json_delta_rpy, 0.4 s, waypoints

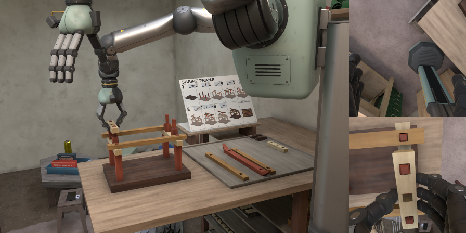R 682 -58 234, 1 1 -100, 66 75 2, 21, tips 0 -20 145, 23 18 147, 0 18 146, -23 18 147. L 429 317 485, 0 0 -100, 0 -100 0, 126, tips 0 76 145, 23 -74 147, 0 -74 147, -23 -74 147. Base. Camera -117 880 559, 47 -85 -24, -88 -48 -3

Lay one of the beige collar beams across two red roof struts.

{"right": {"position": {"x": 0.3, "y": -0.4, "z": -9.5}, "grip": 0.05, "thumb": {"thumb_x": 0.0, "thumb_y": 15.9, "thumb_z": -6.0}, "index": {"index_x": 0.0, "index_y": -9.7, "index_z": -3.2}, "middle": {"middle_x": 0.0, "middle_y": -7.6, "middle_z": -2.5}, "ring": {"ring_x": 0.0, "ring_y": -9.6, "ring_z": -3.2}}, "left": {"position": {"x": -0.1, "y": 0.1, "z": 0.0}}, "base": {"forward": -0.2, "left": 0.1, "turn_left": 0.0}}
